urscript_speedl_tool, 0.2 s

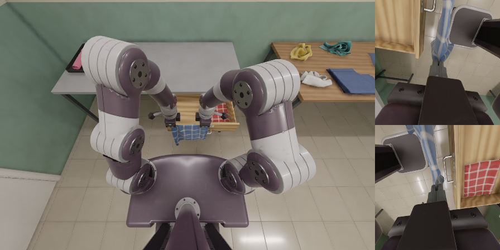R 85 624 326, -1 100 0, 0 0 100, 4. L -82 624 325, 0 100 0, 0 0 -100, 2. Base. Head 0 62. Camera 1525, 0 88 47, 100 0 0

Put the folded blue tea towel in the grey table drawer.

speedl(in_tool([0.022, 0.049, 0.071, 0.00, 0.00, 0.00]), a=5) # right
rq_move(250) # right
speedl(in_tool([-0.029, -0.059, 0.071, 0.00, 0.00, 0.00]), a=5) # left
rq_move(250) # left
set_base([0.000, 0.000, 0.00])
set_head([0.00, 0.00])
